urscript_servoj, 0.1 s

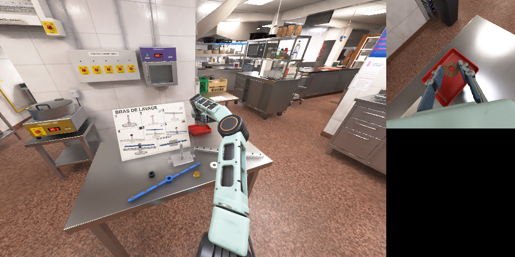R joints 52 65 64 53 -81 61 -133, 716 -430 76, 40 -43 -81, -71 -70 1, 44. Torso joints 242. Base. Camera -3 88 552, 73 -45 -51, -52 -85 0
servoj([0.9104, 1.1367, 1.1210, 0.9189, -1.4084, 1.0565, -2.3284])
rq_move(173)
set_torso([0.242])
set_base([0.000, 0.000, 0.0000])

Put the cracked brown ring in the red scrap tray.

servoj([0.8968, 1.1466, 1.1098, 0.9178, -1.4148, 1.0483, -2.3139])
rq_move(190)
